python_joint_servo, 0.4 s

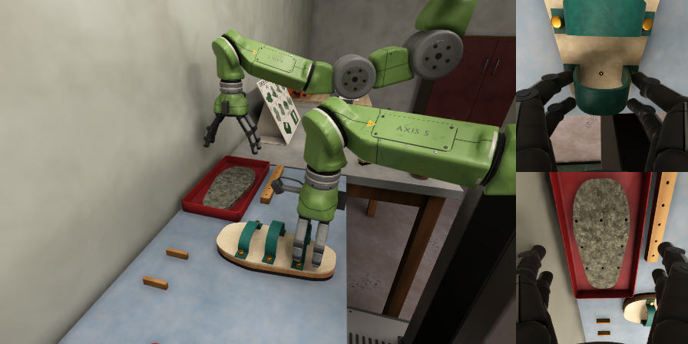R joints -8 3 56 47 130 134 -41, 554 -134 921, 0 0 -100, -100 2 0, 126, tips 18 -74 147, 18 74 147, -18 74 147, -18 -74 147. L joints -18 -67 77 80 35 -107 139, 290 124 834, 2 -2 -100, -6 -100 2, 66, tips 19 42 147, 18 -40 148, -18 -41 146, -18 41 147. Torso joints 760. Base. Camera 285 569 1224, 23 -85 -47, -96 -27 2
right.servo_j([-0.136, 0.056, 0.977, 0.818, 2.272, 2.339, -0.712])
right.gripper.move(0.126)
right.move_thumb(0.018, -0.074, 0.147)
right.move_index(0.018, 0.074, 0.147)
right.move_middle(-0.018, 0.074, 0.147)
right.move_ring(-0.018, -0.074, 0.147)
left.servo_j([-0.321, -1.177, 1.348, 1.397, 0.612, -1.871, 2.427])
left.gripper.move(0.066)
left.move_thumb(0.019, 0.042, 0.147)
left.move_index(0.018, -0.040, 0.148)
left.move_middle(-0.018, -0.041, 0.146)
left.move_ring(-0.018, 0.041, 0.147)
torso.move(0.760)
base.move(0.000, 0.000, 0.000)

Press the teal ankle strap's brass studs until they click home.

right.servo_j([-0.136, 0.059, 0.975, 0.816, 2.273, 2.338, -0.711])
right.move_middle(-0.018, 0.073, 0.147)
right.move_ring(-0.018, -0.073, 0.146)
left.servo_j([-0.301, -1.164, 1.347, 1.377, 0.631, -1.880, 2.407])
left.gripper.move(0.070)
left.move_index(0.018, -0.045, 0.149)
left.move_middle(-0.018, -0.042, 0.147)
